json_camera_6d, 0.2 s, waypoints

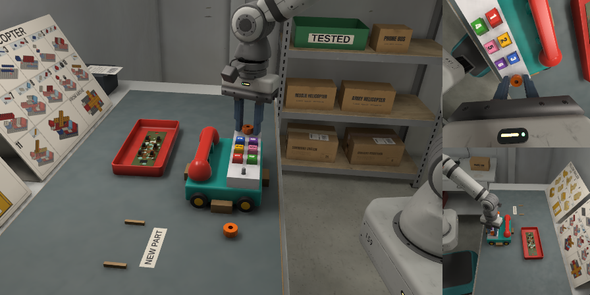R 59 -45 822, -1 87 48, -90 -22 38, 31. Camera 464, 2 -87 -49
{"arm": {"position": [0.059, -0.045, 0.822], "rotation": [-0.444, 0.430, -0.786, -0.896, -0.224, 0.384], "gripper": 0.031}}

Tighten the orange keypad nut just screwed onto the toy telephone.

{"arm": {"position": [0.059, -0.045, 0.823], "rotation": [-0.448, 0.430, -0.784, -0.894, -0.226, 0.387], "gripper": 0.019}}
